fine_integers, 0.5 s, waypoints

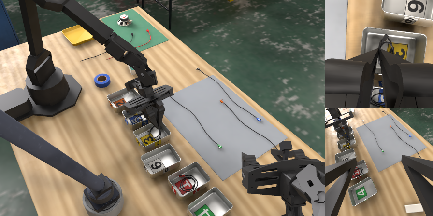R 281 -219 1069, 36 73 -58, 87 -48 -7, 66. L 249 95 893, -4 -41 -91, -100 7 1, 2. Camera -91 -359 1594, 42 53 -74, 78 -62 0
28071,-21940,106865,-21003,-11894,-10177,6600,24877,9503,89345,19108,-20488,3999,156

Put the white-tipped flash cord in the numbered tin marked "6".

28079,-21924,106888,-20985,-11919,-10186,6600,22470,6314,95163,17747,-19194,5741,0
